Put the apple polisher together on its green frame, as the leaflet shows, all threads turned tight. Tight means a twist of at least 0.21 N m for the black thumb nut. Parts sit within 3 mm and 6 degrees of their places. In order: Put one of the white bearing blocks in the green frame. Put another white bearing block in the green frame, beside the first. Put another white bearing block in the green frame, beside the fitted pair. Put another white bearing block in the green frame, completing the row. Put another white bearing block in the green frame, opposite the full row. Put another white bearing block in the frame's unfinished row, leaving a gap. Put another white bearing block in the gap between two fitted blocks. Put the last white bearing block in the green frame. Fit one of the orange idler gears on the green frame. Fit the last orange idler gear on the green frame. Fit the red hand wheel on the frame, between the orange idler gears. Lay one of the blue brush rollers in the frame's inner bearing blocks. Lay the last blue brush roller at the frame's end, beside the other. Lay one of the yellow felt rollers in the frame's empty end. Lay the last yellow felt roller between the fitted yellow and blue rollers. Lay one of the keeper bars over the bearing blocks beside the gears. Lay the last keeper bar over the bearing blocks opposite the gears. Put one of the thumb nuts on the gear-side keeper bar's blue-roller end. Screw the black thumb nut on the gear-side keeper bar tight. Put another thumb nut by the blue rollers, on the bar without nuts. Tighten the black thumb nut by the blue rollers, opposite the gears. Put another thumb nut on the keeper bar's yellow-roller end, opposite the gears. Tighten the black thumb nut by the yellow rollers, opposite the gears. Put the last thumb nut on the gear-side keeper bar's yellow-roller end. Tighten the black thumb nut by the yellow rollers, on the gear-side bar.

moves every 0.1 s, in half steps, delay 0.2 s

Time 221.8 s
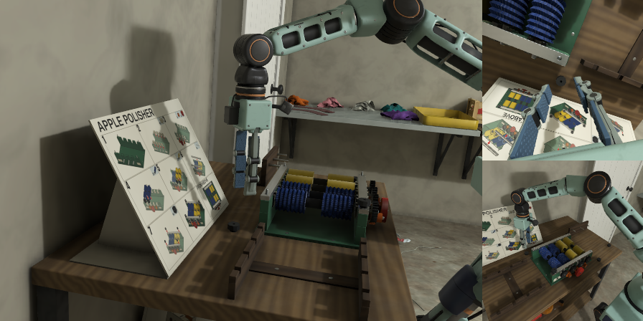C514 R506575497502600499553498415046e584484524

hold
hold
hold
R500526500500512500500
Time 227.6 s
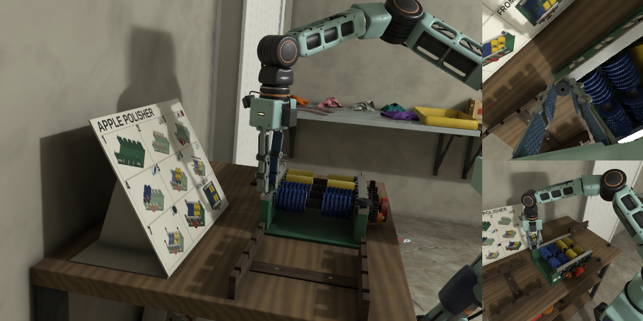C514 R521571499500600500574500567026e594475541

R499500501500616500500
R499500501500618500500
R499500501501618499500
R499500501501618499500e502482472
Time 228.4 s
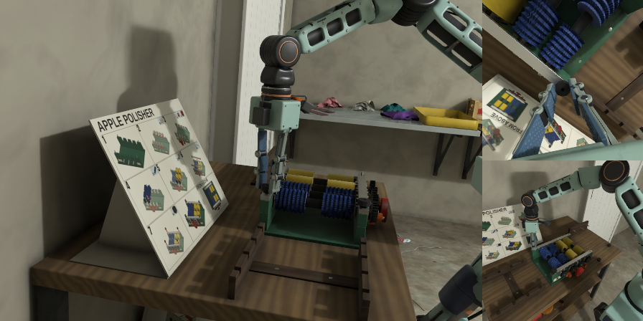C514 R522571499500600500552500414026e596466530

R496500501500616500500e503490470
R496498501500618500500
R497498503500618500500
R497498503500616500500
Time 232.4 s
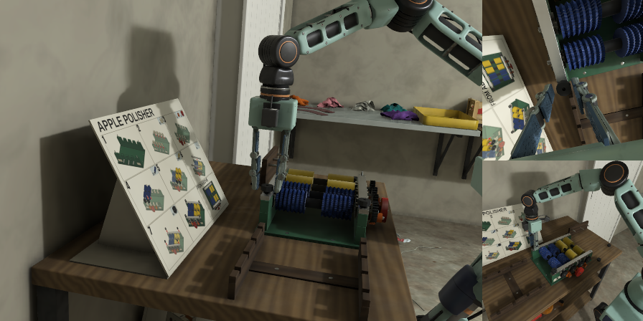C514 R521571499500600500600500500036e595471537

R500500500500394500482
R499500501500434500500
R500500500500478500500
hold
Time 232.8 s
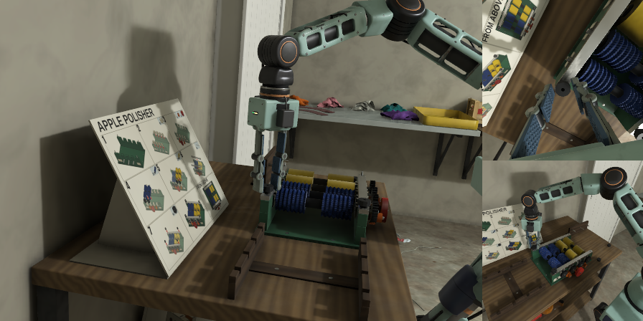C514 R521571499500600500576500565029e594476542

hold
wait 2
R500500500500500500490
hold
hold
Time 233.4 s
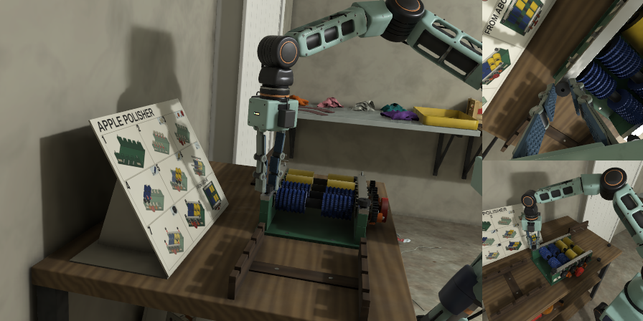C514 R521571500500600500575500566026e594476542

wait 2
R501500499500548500500
R500500500500594500500
R499500499500612500500e504480478
R499500499500616500500
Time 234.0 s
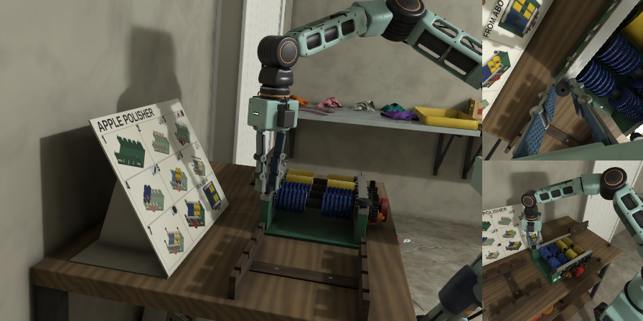C514 R521571500500600500589500547026e594473540

R499500499500614500500
R499500499500614500500
R496500498500614500500
R496500498500614500500e503486473
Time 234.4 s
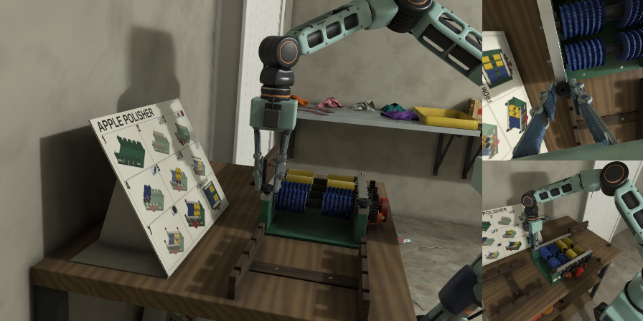C514 R522571500500600500593500464026e596469534

R496498498500614500500
R494498500500616500500
R494498500500616500500
R493498501500614500500
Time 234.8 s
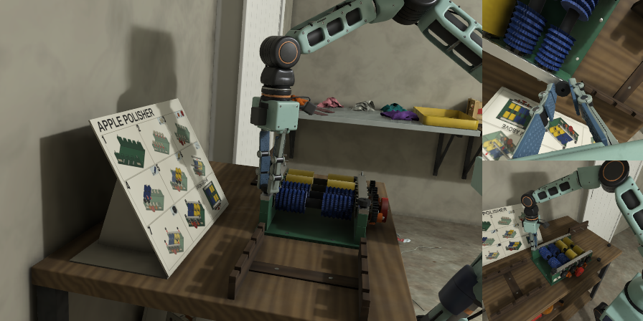C514 R522571499500600500534500406026e596465527

R494498502501614501500e503488473
R494498502501616501500
R494498502501616501500
R494498502501616501500
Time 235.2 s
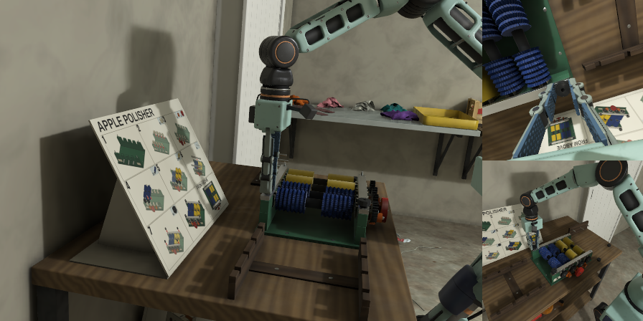C514 R522571499501600500451500413026e597463521

R496498504501614501500
R496498504501614501500
R496498504501614501500e504496472
R496498504503614500500
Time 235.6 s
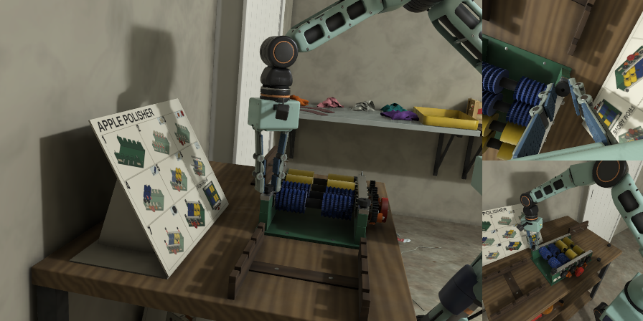C514 R522571499501600499402501481026e598461514

R497498505503614500500
R497498505501616499500
R498498504500614500500
R498498504500606500510
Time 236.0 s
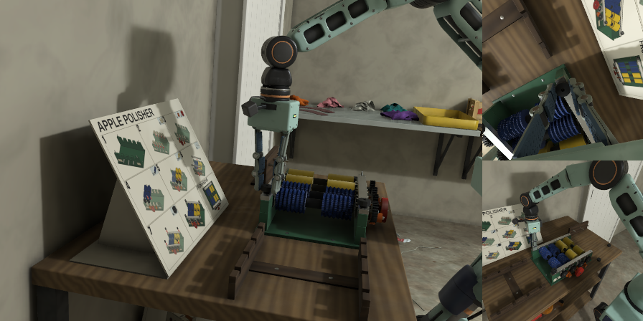C514 R521571499500600499421501562026e599461507

R498496504501566499500
R498496504501524499500
R500500500
R501502499500492500500
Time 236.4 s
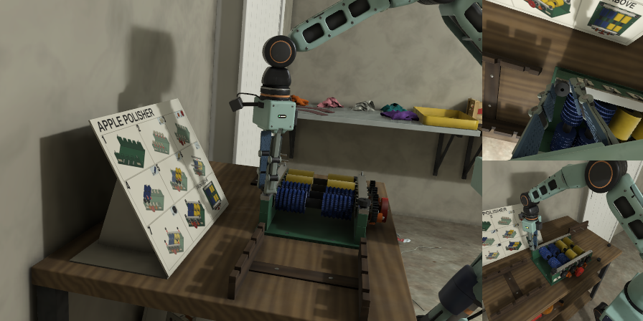C514 R521571500500600500471500596036e599461503

R501502499500452500500
R500502500500408500500
R500500500501388501500
R500500500501388501500
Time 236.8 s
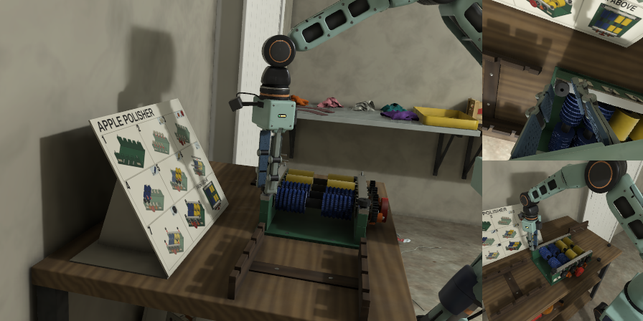C514 R521571499500600500449500586036e599461505

R500500500500386500500
R499500501500388500500
R500500500500386500500e495504537
R501500499500386500500
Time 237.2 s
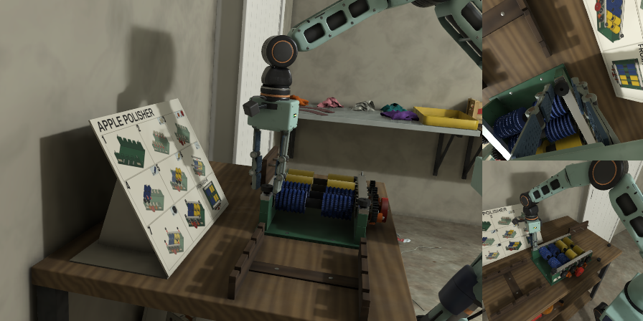C514 R521571499500600500402500519036e598461511

R501502501500386500500
R501502501501386499500
R500500500501384499500
R499500499500386500500
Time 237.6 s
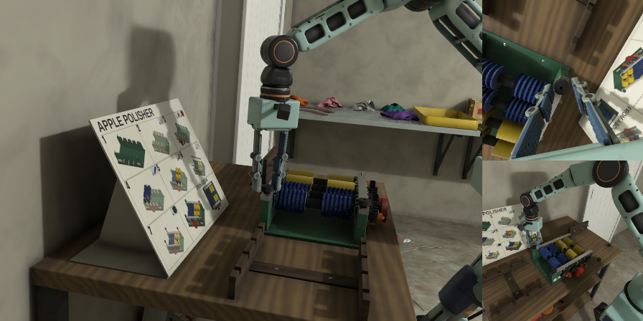C514 R521571499500600500422500438036e598462518

R500500500500388500500e495512537
R503500500500386500500
R500500500500388500500
R499500499500386500500
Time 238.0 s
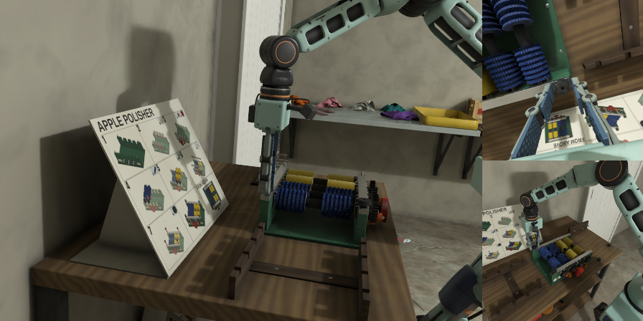C514 R521571499500600500496500400036e597464525

R500502500500386500500
R501502501500386500500
R501500499500386500500e494522532
R500500500500386500500
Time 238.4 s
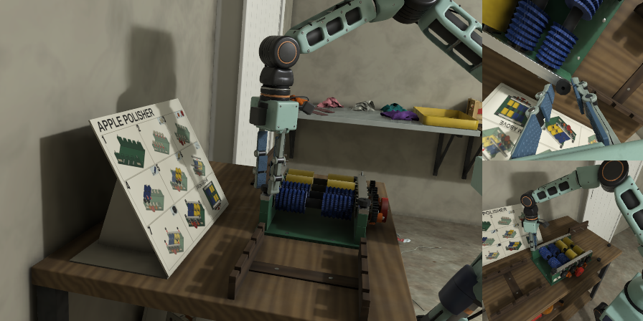C514 R521571499500600500573500432036e596467531

R499500501500386500500
R500500500500386500500
R501502499500386500500
R500502500500394500482e494524527
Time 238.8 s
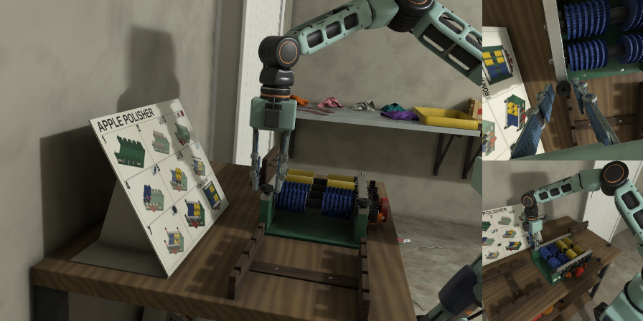C514 R521571499500600500599500510036e595472538

R500500500500434500500
R500500500500476500500
hold
hold
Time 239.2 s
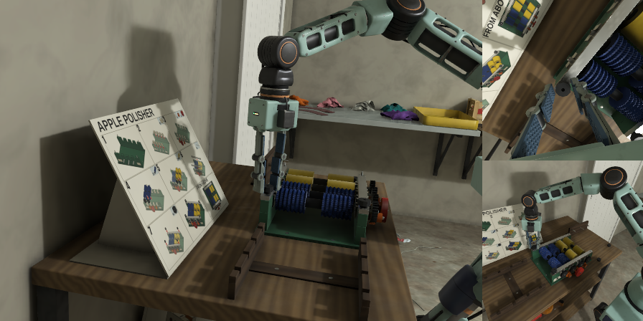C514 R521571500500600500575500566027e594475541

hold
hold
hold
R501500499500548500500
R501500499500598500500
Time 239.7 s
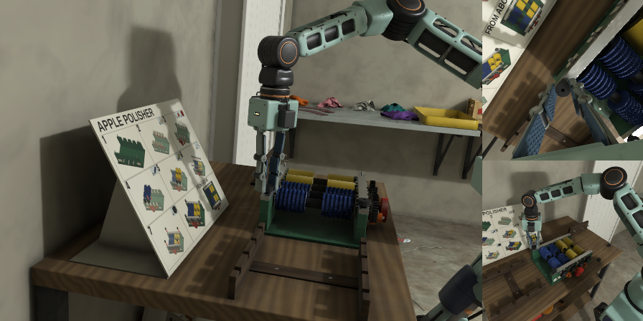C514 R521571500500600500575500566026e594475541

R500500497500616500500e504480475
R500500497500616500500
R497500497500618500500
R497500497500616500500
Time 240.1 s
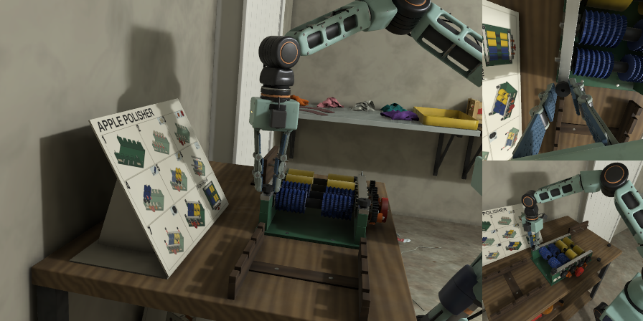C514 R522571500500600500600500494026e595470536

R496500498500614500500
R496500498500616500500e503486473
R494500500500616500500
R494500500499616501500
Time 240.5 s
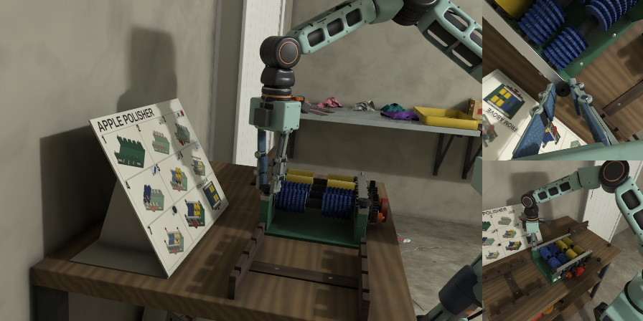C514 R522571499500600500560500420026e596466530

R493500501499618501500
R493500501500616500500
R493500501501618501500
R493498504501616501500e504490472
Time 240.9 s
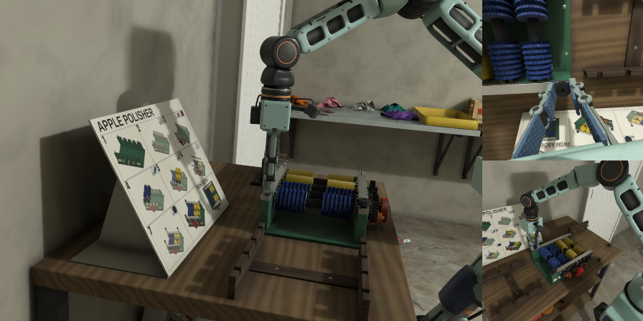C514 R522571499501600500477500403026e597464522

R493498504501616501500e504490475
R493498504501618501500e505490469
R494498505503618503500e506492468
R494498505501618501500
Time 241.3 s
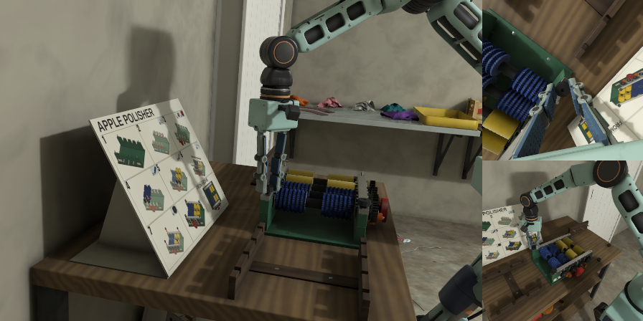C514 R522571499501600499411501455026e597462516

R495498507501616501500
R497498505503616500500
R497498505503616500500
R497498505503618500500
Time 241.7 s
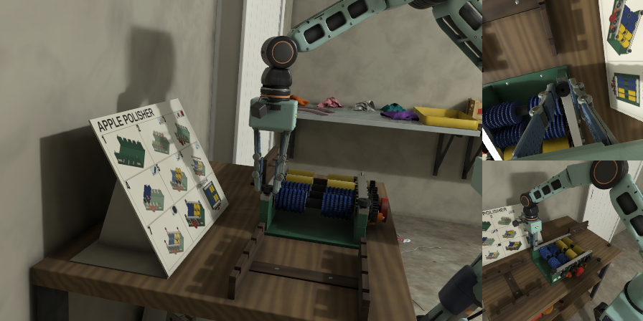C514 R521571499500600499408501539026e598461509

R497498505501616499500
R498498504500608500510
R498498504500568500500e503500470
hold
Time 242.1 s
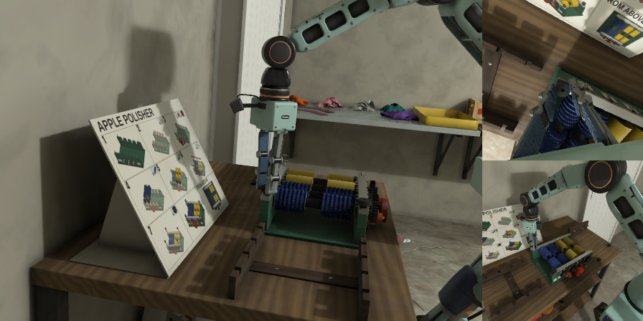C514 R521571499500600499469501595027e599461502

R500500500501504499500
R501500501501492499500
R501500499500452500500
R500502500500410500500
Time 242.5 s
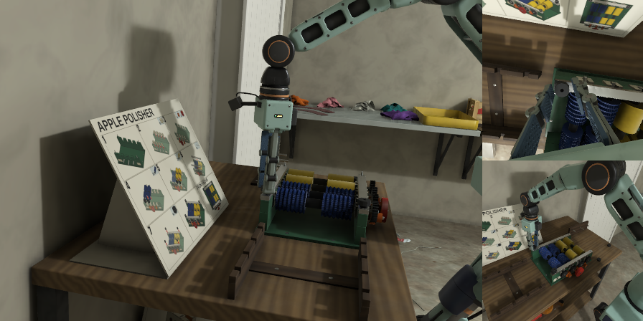C514 R521571499500600500478500598036e599461500

R500500500501390501500
R500500500501386501500
R500500500500384500500
R500500500500386500500
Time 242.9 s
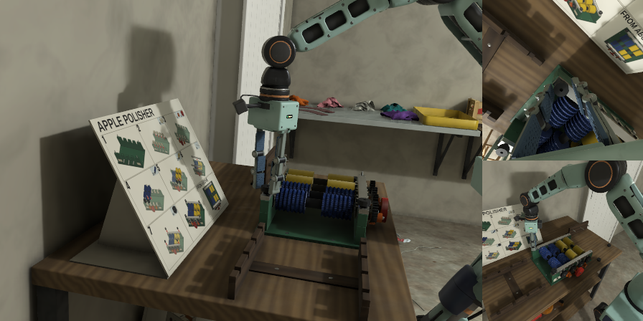C514 R521571499500600500417500556036e599460505

R500500500500386500500e498502537
R500500500500388500500
R499500501500388500500
R500500500500386500500
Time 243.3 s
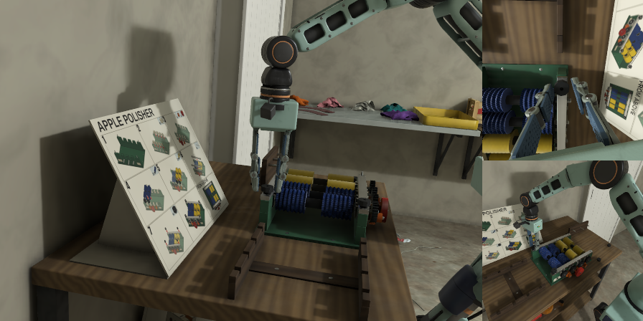C514 R521571499500600500403500474036e598461512

R503500500501386499500
R503502500501388499500
R500502500500386500500e495510537
R500500500500386500500
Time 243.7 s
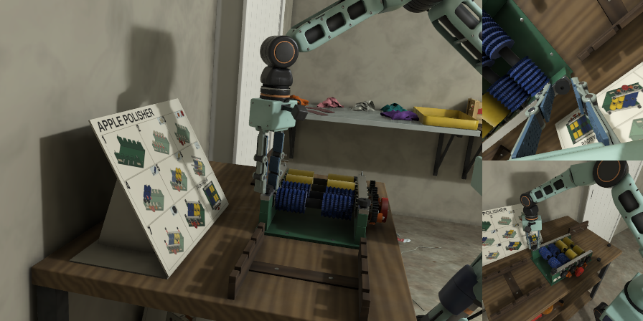C514 R521571499500600501456501410036e597462518

R500500500500386500500
R500502500500386500500
R500500500500386500500
R500500500500386500500
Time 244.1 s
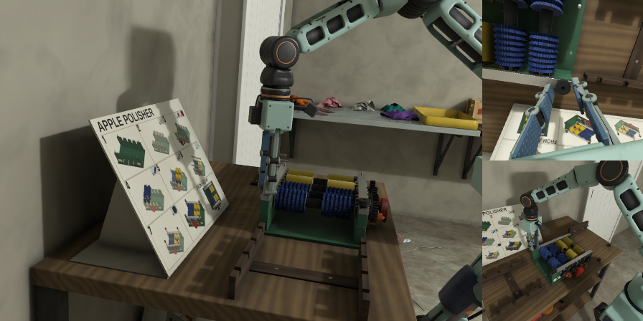C514 R521571499500600500540500408036e597464525

R500500500500386500500e494520535
R500500500500386500500
R500500500500386500500
R501500499500386500500
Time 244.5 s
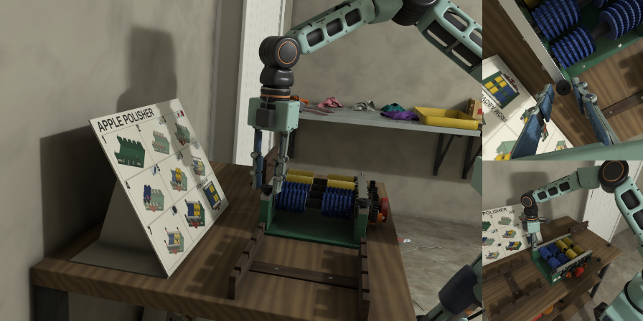C514 R521571500500600500595500470036e596468532

R500502500500386500500
R500502500500394500482e493524528
R500500500500434500500
R500500500500478500500
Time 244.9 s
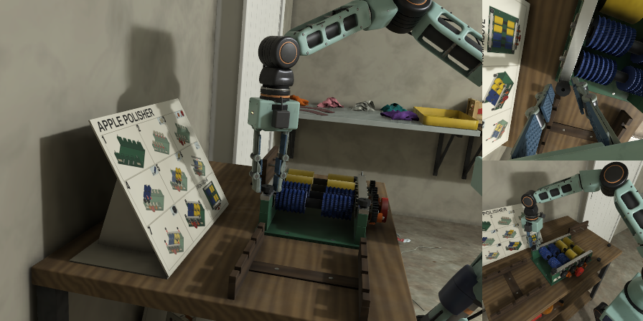C514 R521571499500600500586500551035e594473538

R500500497500496500500
hold
hold
R500500500500548500490
R500500500500596500500
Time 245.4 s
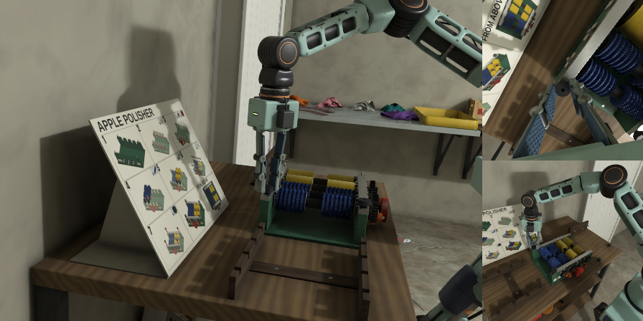C514 R521571500500600500580500560026e594473539

R499500499500612500500
R499500499500612500500
R497500497500616500500e503484473
R497500497500614500500
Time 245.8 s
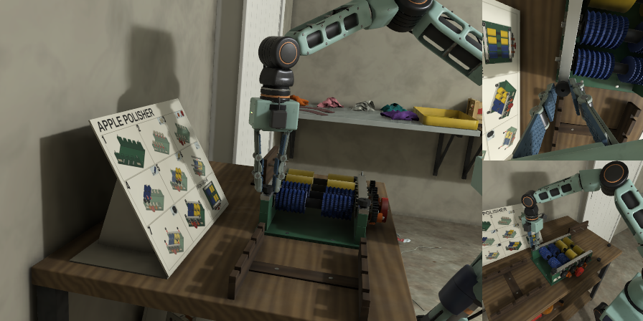C514 R522571500500600500600500497026e596468533

R496500498500614500500
R496500498500616500500
R494500500500614500500
R494500500500614500500
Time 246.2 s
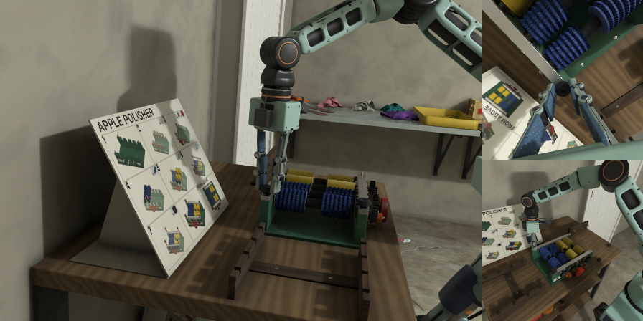C514 R522571499500600500563500422026e596465527

R493500501500614500500e504492475
R493498501501614501500
R494498502501616501500
R494498502501614501500
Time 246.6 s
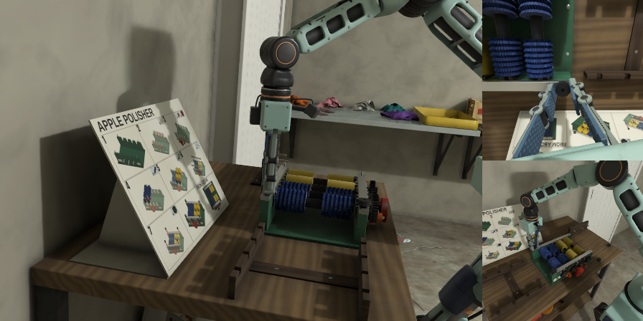C514 R522571499501600500483500401026e597463520

R493498504501616501500
R493498504501614501500
R494498505501614501500
R494498505501614501500e503496473
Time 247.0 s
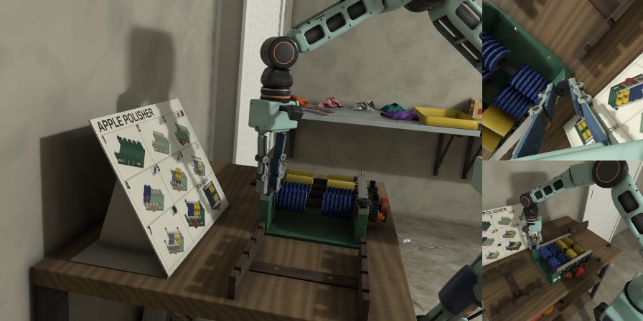C514 R522572499501600499414500449026e598461513

R496498504503614500500e503498473
R497498505503614500500
R497498505501614499500
R497498505500614500500
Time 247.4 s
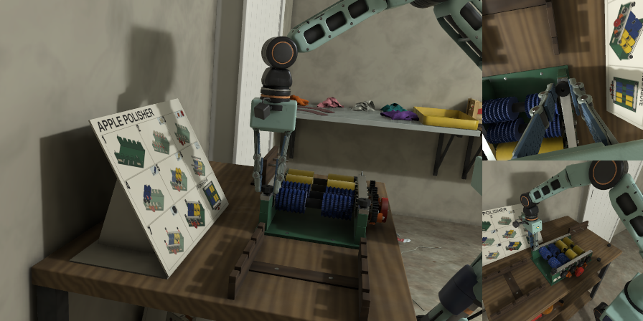C514 R522572499500600499405501531026e599460507

R498498504500616500500
R498498504500606500510
R498498504501566499500
R499498501501524499500
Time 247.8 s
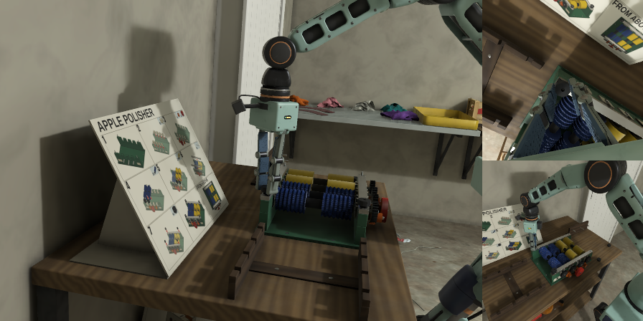C514 R521572499500600499461501592026e599461500

R500500500500504500500
R503502500500492500500
R501502501500454500500
R500500500500414500500
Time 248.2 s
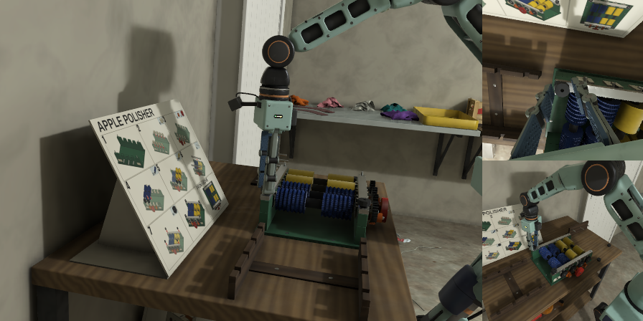C514 R521571499500600500480500598036e599461499

R500498500500394500500
R500500500500392500500
R500500500500392500500
R500500500500390500500
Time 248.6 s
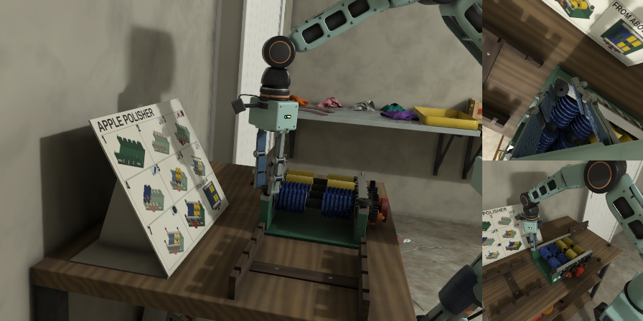C514 R521571499500600500426500567036e599461505

R500500500500390500500
R500502500500390500500
R500502500500392500500
R501500499500392500500
